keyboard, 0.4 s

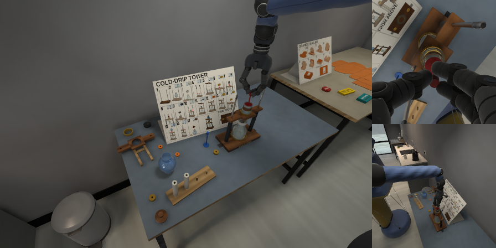R 311 445 700, 3 100 -6, 84 -6 -54, 1, tips 0 -13 177, 15 6 176, -15 14 179. Base. Head -10 43. Camera 774, 0 69 73, 100 0 0

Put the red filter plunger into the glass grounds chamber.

> f18 x1
